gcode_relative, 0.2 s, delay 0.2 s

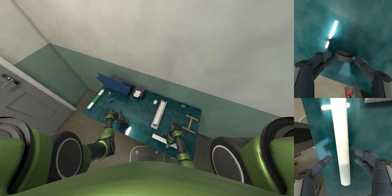R 223 -195 69, 0 0 -100, 92 -40 0, 57, tips 0 -38 146, 12 37 146, -12 36 147. L 413 254 26, 0 0 -100, -5 -100 0, 56, tips 0 37 146, 12 -36 147, -12 -36 147. Base. Camera 100 1 1060, 51 0 -86, 0 -100 0

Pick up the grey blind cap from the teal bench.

T1 G91 G1 X0.0 Y0.0 Z0.0 A0.0 B0.0 C0.0 S56.6
T2 G91 G1 X-0.2 Y-0.4 Z0.2 A0.0 B0.0 C0.0 S56.7
